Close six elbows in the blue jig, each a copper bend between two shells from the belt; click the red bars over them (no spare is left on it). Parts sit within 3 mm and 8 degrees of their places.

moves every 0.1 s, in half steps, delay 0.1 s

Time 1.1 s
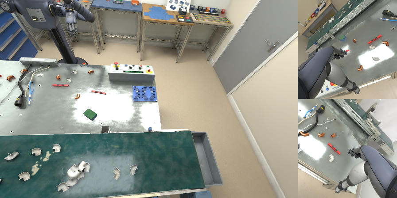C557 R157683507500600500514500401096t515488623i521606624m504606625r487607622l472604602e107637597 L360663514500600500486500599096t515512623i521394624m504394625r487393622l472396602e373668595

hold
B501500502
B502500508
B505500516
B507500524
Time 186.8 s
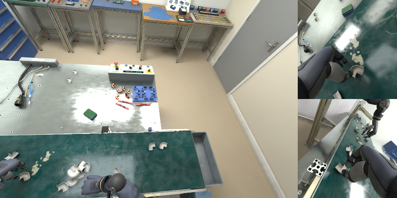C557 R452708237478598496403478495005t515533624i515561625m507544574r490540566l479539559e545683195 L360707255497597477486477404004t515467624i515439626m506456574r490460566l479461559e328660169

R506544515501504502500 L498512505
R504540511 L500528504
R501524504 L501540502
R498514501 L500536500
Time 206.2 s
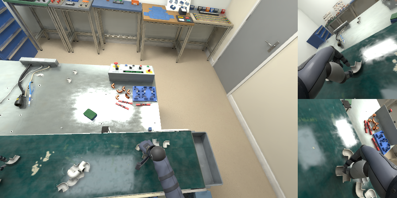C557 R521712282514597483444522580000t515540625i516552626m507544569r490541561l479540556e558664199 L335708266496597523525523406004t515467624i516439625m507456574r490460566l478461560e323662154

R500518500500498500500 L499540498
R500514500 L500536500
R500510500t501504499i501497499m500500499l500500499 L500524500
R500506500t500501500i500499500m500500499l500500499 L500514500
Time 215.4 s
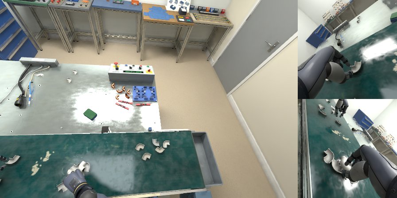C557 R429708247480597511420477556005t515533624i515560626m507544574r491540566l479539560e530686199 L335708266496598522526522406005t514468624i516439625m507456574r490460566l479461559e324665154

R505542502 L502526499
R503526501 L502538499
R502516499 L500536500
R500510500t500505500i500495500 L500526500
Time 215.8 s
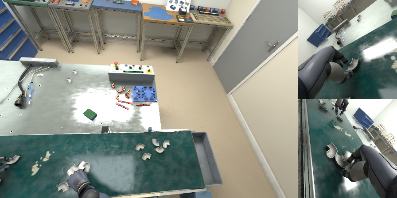C557 R430716247480597511420477556005t515533624i515560626m507544574r491540566l479539560e531689196 L335714266495597522527523406005t514468624i516439625m507456574r490460566l479461559e326667154

R500506500i501494500 L500516500
R500506500t500505500i501494500 L500510500t501497500i500502500
Rt500505500i501494500 Li500503500
R500504500t500505500 L500504500t500497500i500503500
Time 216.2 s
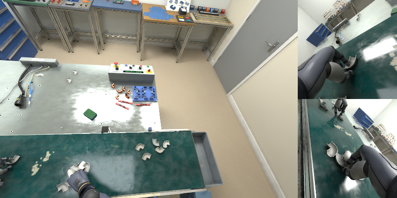C557 R430717247480597512420477556000t515538625i516555626m507544574r491540566l479539560e531689196 L335717266495597522527523407003t515466624i516440625m507456574r490460566l479461559e327669154

Rt500501500 Lt500497500i500503500
Rt501504498i501495498m500499499r500501499l500500499 Li500504500
R506504498m500500497r500500497l500500498 Lt500497500i500504500
R512504497m500500497l500500497 L501498502i501504500
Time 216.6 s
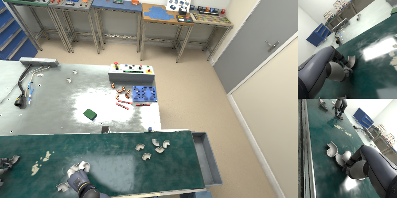C557 R430717247480597512420477556000t515539625i517552626m507544573r491540565l479539559e531689196 L335718266495597522527523407000t515463624i516444626m507456574r490460566l479461559e327670154

R522502495m500500497r499500497 L503480501500502500500t500497501i501505500
R531502492 L512458504500504500500e489476504
R539500491i500498499m500500498r500501498l500501498 L546452507500514500500t500496500
R541496490 L584458511500524500500t500496498i500506498m500500499r500500499
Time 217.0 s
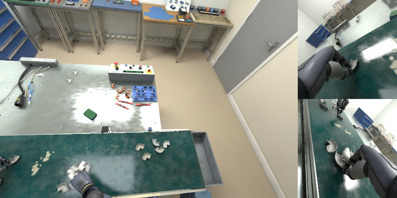C557 R435717246480597512420477556000t515538624i517551625m507544570r490540562l479539556e535689194 L337712267496597523525523406000t515461625i517448626m507456574r490460566l479461559e325667154

R529478497500502500500 L604472516500528500500t500494498m500500497r500500497l500500498
R520458507500506500500 L611486518500530500500i501506498
R537454528499516498500e522476513 L613494517500532500500m500500497r500500497l500500497
R567460548499524498500 L614498516499532498500m500500497r500499498
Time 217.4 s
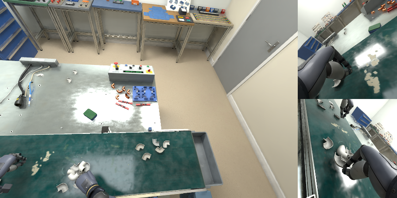C557 R442711246481597512423477559000t515538625i517550625m507544568r490541561l478540555e541687193 L361707270501597523503523403000t515460624i517449626m507456572r490460564l479461558e328669160

R587472562500528500500 L615498518500530500500m500500497r500499498l500499498
R596484567500530500500 L617498518500530500500r500499498
R597494569500532500500 L615500518500530500500t501496498i501505498
R594498568500532500500 L613502519500530500500
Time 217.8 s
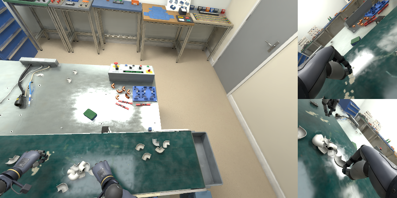C557 R461706261484597516438478575000t515538625i517550625m507544568r490541561l478540555e549682193 L387706274506597522480522405000t515460624i517449626m507456568r490459561l478460555e336674171

R592500568500532500500 L613506517499530498500i501504499
R595500570500532500500 L610510516500530500500
R596500567500532500500 L601514515502528499500t500496499
R596498567502532499500 L585518513502524499500e543504537
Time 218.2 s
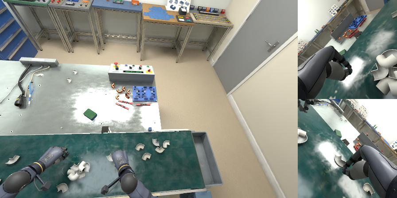C557 R482706276488598519458478588000t515538625i517550625m507544568r490541561l478540555e555679191 L412708278511598519459522412000t515460624i517449626m507456568r490459561l478460555e348678182

R594500568501532497500 L559516508500516500500
R592500568501532497500 L535510505499510498500
R592506568502532499500 L513506501
R592510567502530499500
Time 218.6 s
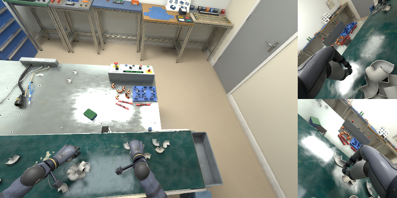C557 R504706292494598521480478596000t515538625i517550625m507544568r490541561l478540555e556677191 L423711280513598518449522417000t515460624i517449626m507456568r490459561l478460555e355679189

R581518558500528500500 L500500500
R568520550500524500500 L500500500
R547518535502518499500
R528512521502510499500e495496509
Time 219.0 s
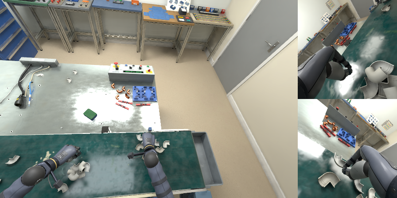C557 R521710304497598522500478598000t515538625i517550625m507544568r490541561l478540555e553675195 L424711280514597518449522417000t515460624i517449626m507456568r490459561l478460555e355679189

R512506508e500496504 Lt500496499
R503500501501502497500e501498502 Li500503499
hold
R500500500 Lt500496498
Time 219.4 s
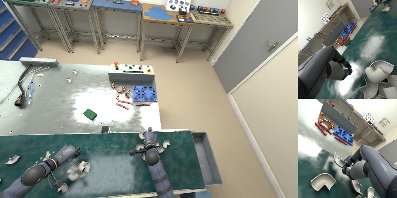C557 R523711306499597522503478597000t515538625i517550625m507544568r490541561l478540555e553675196 L423711280514597518449522417000t515461624i517449625m507456568r490459561l478460555e355679189

L497498499i501502499
R501508504 L488494498500496500500t500499499i500499500m500500501r500500501l501501501
R503514507 L475488497500492500500t500505500i499492501m500500504r500500502l500500502
R501518504 L451478492500486500500t500507500i498487501m500500506r500499503l500500502
